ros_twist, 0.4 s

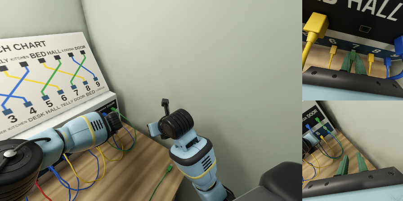R 506 -200 187, 68 3 -73, 3 -100 -2, 25. L 671 46 80, 57 35 -75, 52 -85 0, 15. Base. Head -22 34. Camera 139 -33 604, 77 -31 -56, -37 -93 0

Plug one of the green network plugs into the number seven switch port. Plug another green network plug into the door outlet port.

right_twist: {linear: {x: 0.000, y: 0.000, z: 0.000}, angular: {x: 0.00, y: 0.00, z: 0.00}}
right_gripper: {position: 0.025}
left_twist: {linear: {x: 0.011, y: 0.006, z: -0.002}, angular: {x: 0.00, y: 0.00, z: 0.00}}
left_gripper: {position: 0.000}
cmd_vel: {linear: {x: 0.000, y: 0.000}, angular: {z: 0.000}}
head: {pan: 0.00, tilt: 0.00}
